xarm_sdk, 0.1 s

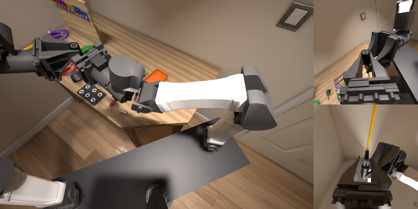R 387 81 409, 84 49 24, -51 86 1, 33. L 376 79 459, -1 -97 -25, -99 5 -16, 22. Camera 16 -23 689, 46 -17 -87, -35 -94 0
right.set_servo_cartesian([387.3, 81.1, 409.5, 3.5, 76.3, 34.0])
right.set_gripper_position(372)
left.set_servo_cartesian([376.1, 78.8, 459.2, -147.1, -72.5, -124.8])
left.set_gripper_position(249)

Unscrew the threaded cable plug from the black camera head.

right.set_servo_cartesian([389.0, 81.3, 409.8, -17.6, 75.5, 34.8])
right.set_gripper_position(370)
left.set_servo_cartesian([376.0, 78.8, 459.3, -147.3, -72.5, -124.6])
left.set_gripper_position(135)
